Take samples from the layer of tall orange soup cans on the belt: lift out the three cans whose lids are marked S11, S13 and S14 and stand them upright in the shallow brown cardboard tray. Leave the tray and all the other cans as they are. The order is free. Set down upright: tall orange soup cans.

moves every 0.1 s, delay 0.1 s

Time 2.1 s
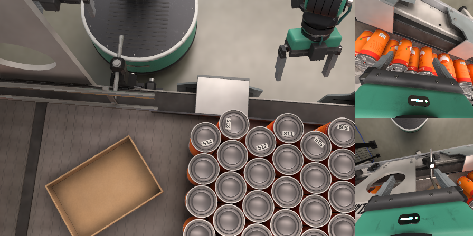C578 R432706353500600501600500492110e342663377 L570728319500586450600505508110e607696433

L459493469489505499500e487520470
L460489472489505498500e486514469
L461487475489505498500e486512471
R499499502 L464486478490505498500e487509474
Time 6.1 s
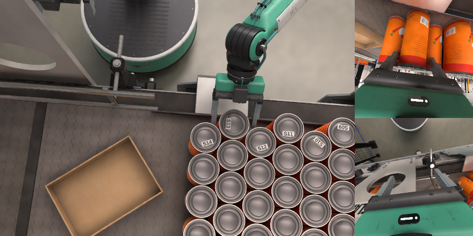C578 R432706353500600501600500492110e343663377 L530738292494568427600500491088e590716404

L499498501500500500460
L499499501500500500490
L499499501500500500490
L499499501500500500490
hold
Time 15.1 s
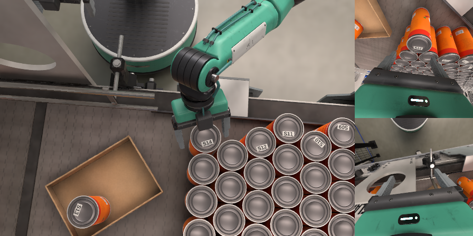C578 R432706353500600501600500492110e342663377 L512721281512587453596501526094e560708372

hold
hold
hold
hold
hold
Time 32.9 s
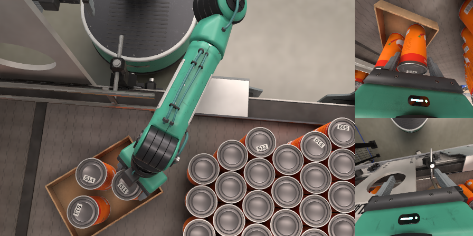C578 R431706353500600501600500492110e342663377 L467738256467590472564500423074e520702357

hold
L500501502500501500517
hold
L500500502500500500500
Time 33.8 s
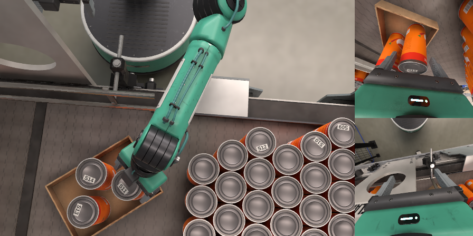C578 R431706353500600501600500492110e343663377 L467736256466590472564500423091e520701357

L505454505500500500507
L512454509
L520459513500500500510
L525462515e523486502
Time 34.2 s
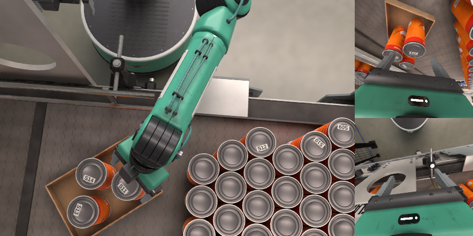C578 R431706353500600501600500492110e343663377 L469719257467590472564500423098e522694356

L524469515500500500503
L519476512
L512486508
hold
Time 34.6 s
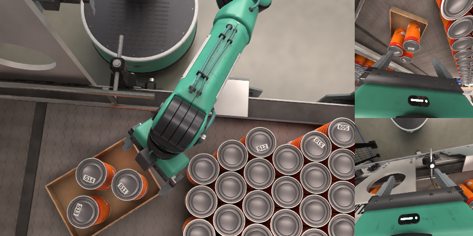C578 R432706353500600501600500492110e342663377 L479705263467590472564500423110e533690357

L500498502
hold
hold
hold
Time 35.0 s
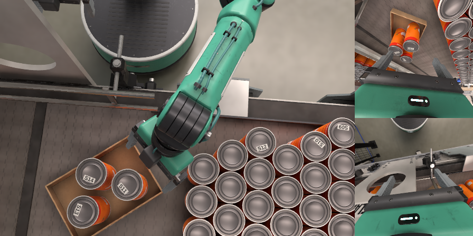C578 R431706353500600501600500491110e343663377 L480704263467590472564500423110e534689358

hold
hold
hold
hold
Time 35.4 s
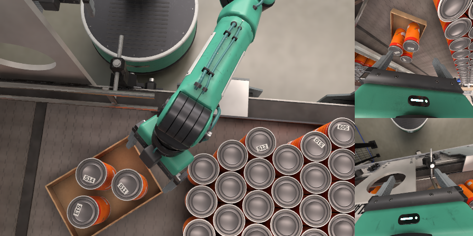C578 R432706353500600501600500492110e343663377 L480704263467590472564500423110e534689358

L499499502
hold
hold
hold
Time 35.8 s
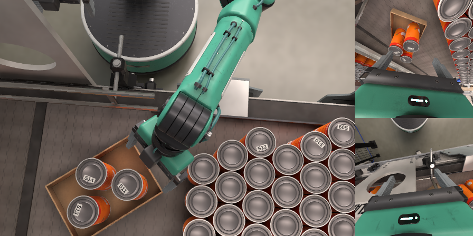C578 R432706353500600501600500492110e343663377 L480704263467590472564500423110e534689358

done
